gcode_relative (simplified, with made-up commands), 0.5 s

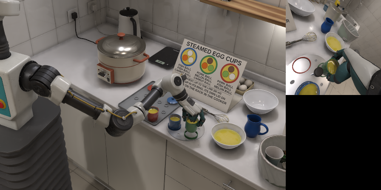R 382 -686 91, 0 1 -100, -1 -100 -1, 51, tips 15 13 124, 24 79 126, 6 80 126, -10 43 56, -22 42 51. Base. Camera -952 -1046 1236, 73 34 -59, 42 -91 0

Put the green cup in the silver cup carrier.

G91 G1 X-0.4 Y0.5 Z-19.8 A0.0 B0.0 C0.0 S36.5
